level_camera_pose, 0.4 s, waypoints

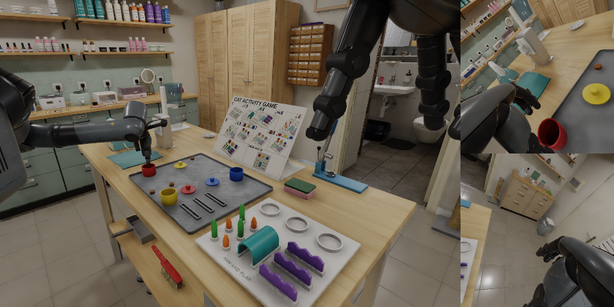R 132 56 202, 0 100 -1, 99 0 12, 96, tips 17 -13 122, 29 106 123, 6 107 125, -18 107 121. L -335 372 898, 0 100 1, 36 0 -93, 69, tips 17 -4 123, 27 -89 124, 6 -90 124, -13 -40 67. Camera 1319, -1 38 93, 100 1 0
R533514301500600499599500512096t500500500i500500500m500500500r500500500 L416593475500600501536500407069t500500500i500500500m500500500r500500500

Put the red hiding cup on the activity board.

L416606475500600501536500407069t500499500
